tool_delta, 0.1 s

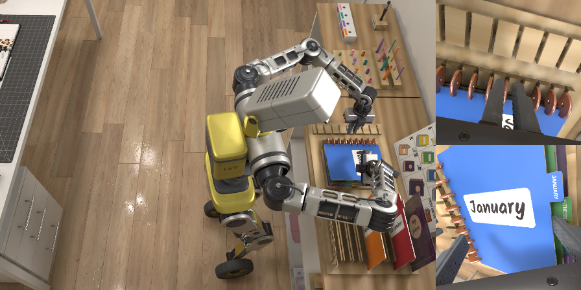R 593 1429 742, 0 87 50, -1 50 -87, 106. L 593 1433 922, 0 99 -12, 100 0 0, 12. Base. Camera 2310, 1 86 51, 100 -1 0

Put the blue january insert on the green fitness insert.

R500508489500500500500 L480500523500513500500 B500500500
